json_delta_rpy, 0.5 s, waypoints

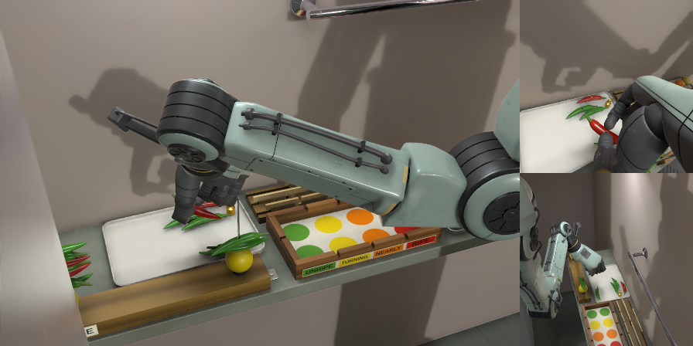R 570 158 800, 26 12 -96, 11 -99 -9, 1, tips 23 42 129, 24 69 131, 8 54 76, -14 51 68. Camera 167 623 1296, 43 -70 -57, -85 -53 1

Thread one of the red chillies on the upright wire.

{"arm": {"position": {"x": -17.4, "y": -1.1, "z": 27.6}, "rotation": {"roll": -0.3, "pitch": 0.1, "yaw": 20.9}, "grip": 0.00, "thumb": {"thumb_x": 0.9, "thumb_y": 6.3, "thumb_z": -3.4}, "index": {"index_x": 1.1, "index_y": -6.0, "index_z": -3.4}, "middle": {"middle_x": -0.1, "middle_y": -0.8, "middle_z": 0.6}, "ring": {"ring_x": 0.0, "ring_y": -0.4, "ring_z": 0.2}}}
